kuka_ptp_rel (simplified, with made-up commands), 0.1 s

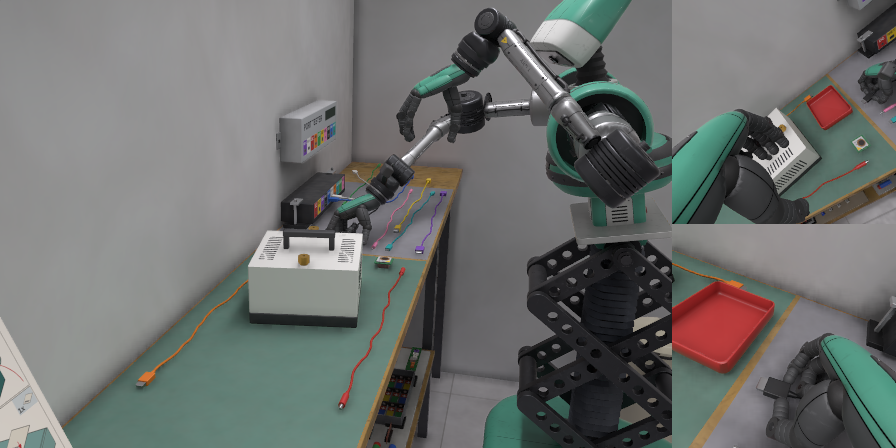R joints 95 12 -107 82 -132 39 -82, 578 140 -4, -4 45 -89, 99 10 1, 7, tips 18 31 106, 18 63 108, 6 44 74, -10 41 66, -21 39 59. L joints -30 84 85 131 94 -96 36, 373 332 308, 0 0 -100, -100 0 0, 61, tips 15 -9 125, 21 -85 126, 4 -85 125, -12 -86 122, -27 -87 110. Torso joints 192. Base. Camera 218 1621 538, 24 -92 -30, -97 -26 1

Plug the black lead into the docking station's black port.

R: PTP_REL {A1 0.01, A2 0.02, A3 0.01, A4 0.05, A5 -0.03, A6 0.03, A7 0.03}
R: GRIP(8.1)
L: GRIP(60.7)
